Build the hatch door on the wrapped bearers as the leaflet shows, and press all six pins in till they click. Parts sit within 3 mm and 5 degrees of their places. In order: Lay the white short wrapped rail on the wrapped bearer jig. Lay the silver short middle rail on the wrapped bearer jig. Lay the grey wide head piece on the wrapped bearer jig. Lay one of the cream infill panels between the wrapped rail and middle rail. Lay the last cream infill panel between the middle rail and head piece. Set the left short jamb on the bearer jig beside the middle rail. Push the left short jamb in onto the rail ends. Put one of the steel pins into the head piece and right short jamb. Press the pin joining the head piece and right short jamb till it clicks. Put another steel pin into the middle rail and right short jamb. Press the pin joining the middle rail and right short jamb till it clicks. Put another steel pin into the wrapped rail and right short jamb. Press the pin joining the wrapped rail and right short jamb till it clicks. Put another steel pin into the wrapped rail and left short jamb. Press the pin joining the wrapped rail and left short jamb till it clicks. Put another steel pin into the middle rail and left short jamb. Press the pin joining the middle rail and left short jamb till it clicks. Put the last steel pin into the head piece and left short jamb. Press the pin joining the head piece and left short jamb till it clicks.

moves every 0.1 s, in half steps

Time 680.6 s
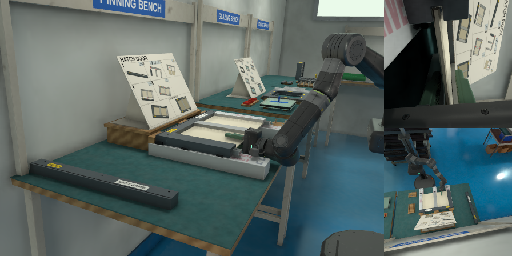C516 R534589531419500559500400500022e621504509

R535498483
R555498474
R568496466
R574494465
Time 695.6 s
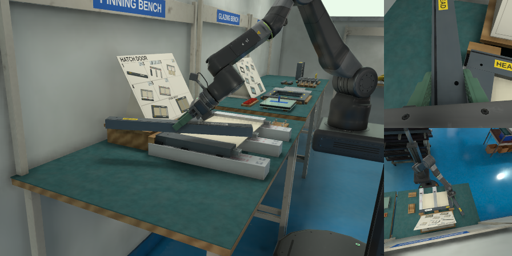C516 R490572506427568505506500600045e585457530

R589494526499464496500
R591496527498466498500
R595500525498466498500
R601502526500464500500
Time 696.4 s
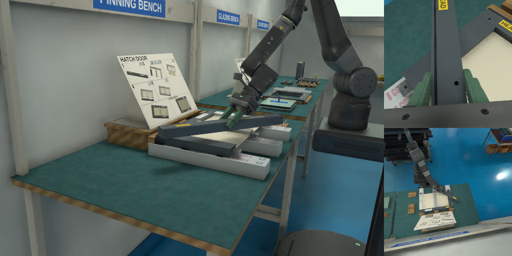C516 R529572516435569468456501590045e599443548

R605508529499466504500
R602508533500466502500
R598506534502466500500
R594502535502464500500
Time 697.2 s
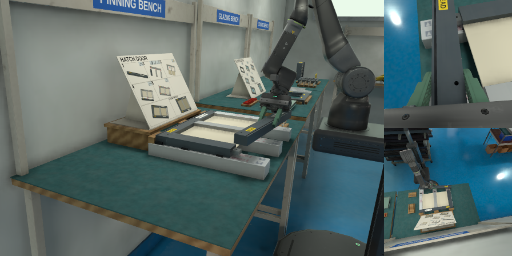C516 R572575531462567437414500551045e603441565

R535528520500484498500
R512540512
R499544506502498500500
R497534504
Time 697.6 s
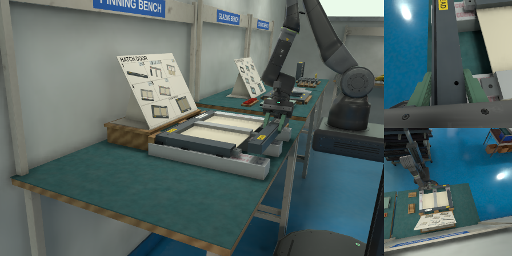C516 R577581534467568434411501545045e594448571

R500520502500500500500
R502508502
hold
hold
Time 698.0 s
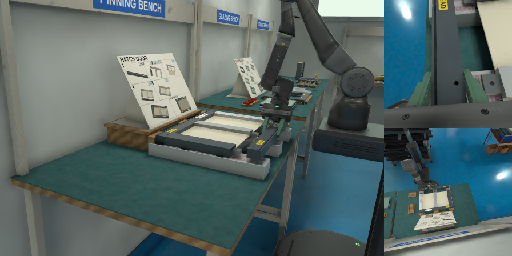C516 R576586534468568434411501545045e590451573

hold
hold
R500498498
R500500498
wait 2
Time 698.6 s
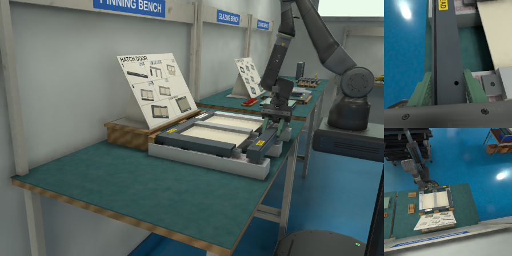C516 R576586534468568434411501545045e590452573

hold
R502498500
R502500500
R502504500
R502508502
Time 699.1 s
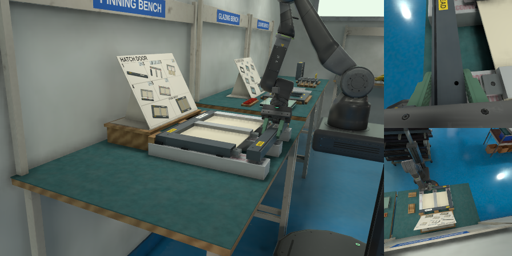C516 R576587534468568434411500545045e589452573

R504510503
R504508501500500502500
R502504500
R502502500
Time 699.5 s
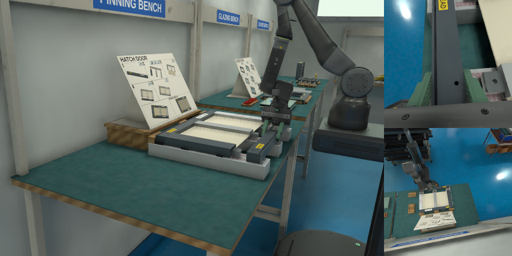C516 R576589534467568434411500545045e587455575

hold
hold
R500502500500500500513
hold
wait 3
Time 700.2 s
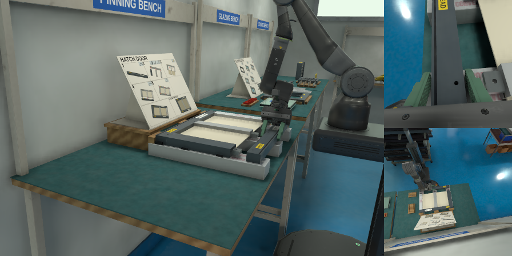C516 R576589534467568434411500545058e587455575

hold
R504496501
R504490503
R505480505
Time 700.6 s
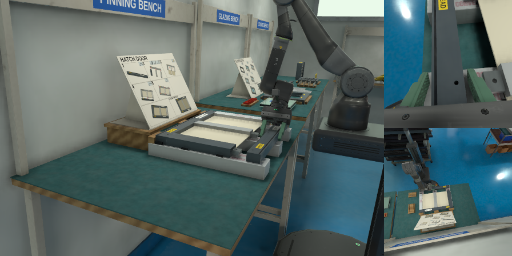C516 R576589534467568434411500545058e587454575

R507468507
R507458509
R508456511
R507464509
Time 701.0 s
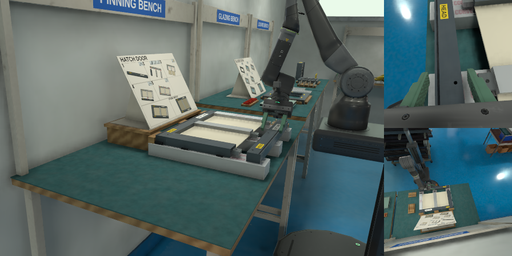C516 R577582536467568434411500545058e597446572

R505476507
R502486502
hold
R500498500
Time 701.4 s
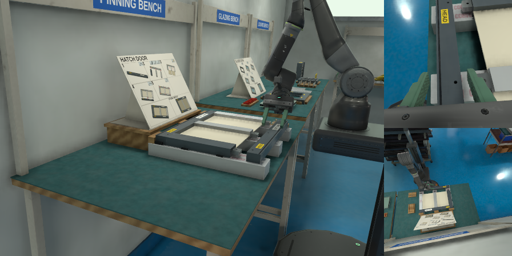C516 R578577537467568434411500545058e602443571

hold
hold
B500502500
B500507500
B500514500
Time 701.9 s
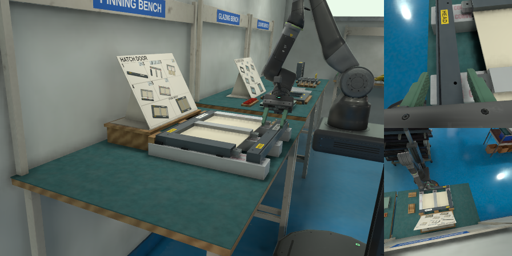C516 R577577536467568434411500545058e601443570

B500522499
B500529499
B500536499
B500542499
